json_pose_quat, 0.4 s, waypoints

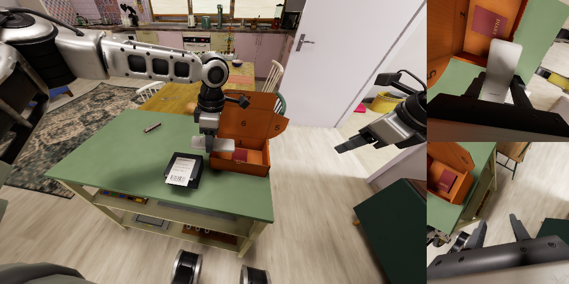R 450 -278 174, 35 16 -92, 62 -78 10, 50. L 441 87 123, -4 2 -100, -100 -8 4, 54. Base. Camera 121 16 429, 72 14 -68, 19 -98 0
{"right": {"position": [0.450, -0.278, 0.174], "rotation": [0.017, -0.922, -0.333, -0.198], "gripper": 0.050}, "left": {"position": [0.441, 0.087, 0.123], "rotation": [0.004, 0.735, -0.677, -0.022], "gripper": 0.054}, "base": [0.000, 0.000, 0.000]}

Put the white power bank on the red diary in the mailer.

{"right": {"rotation": [0.017, -0.922, -0.333, -0.199]}, "left": {"position": [0.473, -0.013, 0.097], "rotation": [0.000, 0.701, -0.713, 0.000], "gripper": 0.048}}
